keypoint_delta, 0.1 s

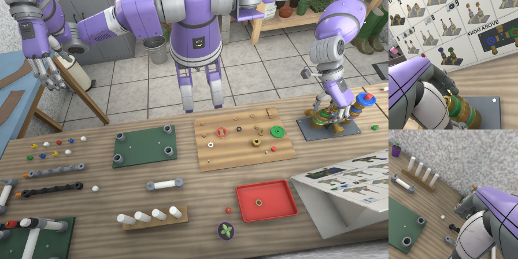R -424 347 442, 1 100 0, 14 0 -99, 96, tips 15 -12 123, 21 106 124, 4 106 125, -13 107 122. L 412 573 396, 0 100 1, -63 0 77, 46, tips 15 -17 124, 24 -77 125, 6 -78 126, -10 -40 62. Base. Camera 663, -8 85 52, 100 9 0

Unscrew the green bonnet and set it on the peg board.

R500500500500500500500500500 L502500501526500512473500486t500500500i500500500m500500500r500500503 B500500500
